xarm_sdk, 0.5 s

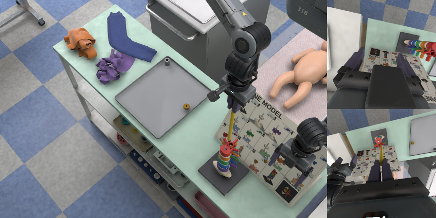R 420 -39 486, 0 0 -100, -1 -100 0, 11. L 393 182 293, 29 0 -96, 0 -100 0, 94. Base. Camera 949 312 1504, -31 -42 -85, -73 68 -7
right.set_servo_cartesian([419.7, -38.8, 485.6, 179.9, 0.0, -0.4])
right.set_gripper_position(96)
left.set_servo_cartesian([393.0, 182.1, 292.5, -179.9, -17.0, 0.0])
left.set_gripper_position(850)
base.move(0.0, 0.0, 0.0)

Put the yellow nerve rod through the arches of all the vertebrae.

right.set_servo_cartesian([421.0, -26.0, 480.2, 179.9, 0.0, -0.5])
right.set_gripper_position(51)
left.set_servo_cartesian([392.9, 181.4, 292.5, -180.0, -17.1, 0.0])
base.move(-0.1, -0.1, 0.0)
